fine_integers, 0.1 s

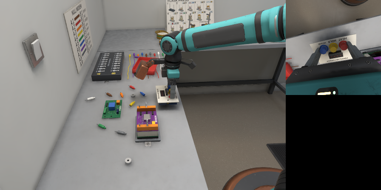R 595 -202 862, 0 0 -100, -37 93 0, 83. Base. Camera 422 576 1372, 31 -77 -56, -94 -35 -4
59540,-20174,86238,-5916,30829,39,8275,0,0,0

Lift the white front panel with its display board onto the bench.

59484,-20846,83466,-5930,30817,-36,7342,-11,-9,-4
